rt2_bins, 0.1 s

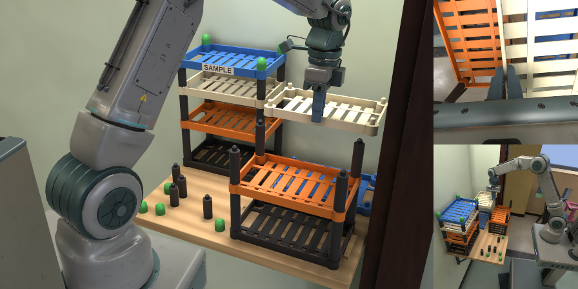R 511 -248 1033, -5 2 -100, 99 -9 -5, 4. Base. Camera -438 -396 1473, 81 33 -47, 37 -93 -3

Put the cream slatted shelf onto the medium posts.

0 109 131 133 128 125 128 255 128 128 128
